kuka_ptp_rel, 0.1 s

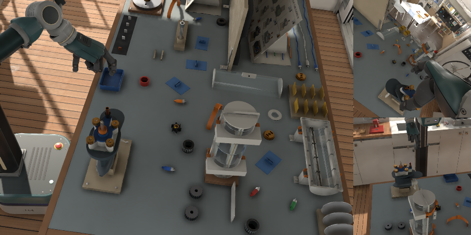R joints 113 82 -99 134 -108 75 -125, 440 -247 380, 0 0 -100, 100 0 0, 89, tips 15 -6 124, 23 95 126, 6 100 125, -10 40 66, -21 39 60. Torso joints 827. Camera 596 -1042 1163, 9 62 -78, 100 -3 9

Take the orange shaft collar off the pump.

PTP_REL {A1 -1.28, A2 2.35, A3 -0.16, A4 -2.27, A5 0.10, A6 -2.17, A7 -4.33}
GRIP(66.7)
SET_thumb({thumb_x 0.0, thumb_y 2.1, thumb_z -0.3})
SET_index({index_x 0.0, index_y -5.0, index_z 0.2})
SET_middle({middle_x 0.0, middle_y -4.7, middle_z 0.0})
